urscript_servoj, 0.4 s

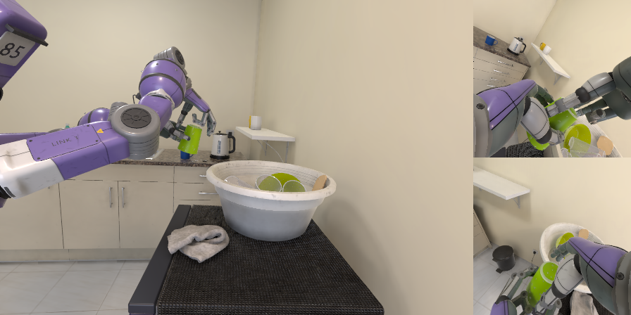R joints 131 18 -53 60 50 -112 74, 641 -138 299, 8 29 -95, 75 -65 -14, 92, tips 14 -7 125, 24 100 126, 6 100 126, -10 40 65. L joints 115 14 -67 95 -152 71 -44, 636 -124 269, 48 -80 -36, -86 -52 2, 53, tips 15 -12 124, 24 -79 125, 6 -81 125, -10 -42 56. Torso joints 415. Camera 82 -749 362, 79 59 -19, 61 -79 7
servoj([2.2833, 0.3072, -0.9207, 1.0529, 0.8715, -1.9521, 1.2934]) # right
rq_move(12) # right
set_thumb([0.014, -0.007, 0.125]) # right
set_index([0.024, 0.100, 0.126]) # right
set_middle([0.006, 0.100, 0.126]) # right
set_ring([-0.010, 0.040, 0.065]) # right
servoj([2.0062, 0.2386, -1.1680, 1.6544, -2.6474, 1.2429, -0.7715]) # left
rq_move(113) # left
set_thumb([0.015, -0.012, 0.124]) # left
set_index([0.024, -0.079, 0.125]) # left
set_middle([0.006, -0.081, 0.125]) # left
set_ring([-0.010, -0.042, 0.056]) # left
set_torso([0.415])

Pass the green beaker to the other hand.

servoj([2.3416, 0.2932, -0.9447, 0.9733, 0.8906, -1.9391, 1.2554]) # right
set_thumb([0.015, -0.007, 0.125]) # right
set_ring([-0.010, 0.041, 0.065]) # right
servoj([2.0069, 0.2392, -1.1674, 1.6558, -2.6469, 1.2442, -0.7713]) # left
rq_move(152) # left
set_thumb([0.015, -0.027, 0.123]) # left
set_index([0.024, -0.072, 0.125]) # left
set_middle([0.006, -0.072, 0.124]) # left
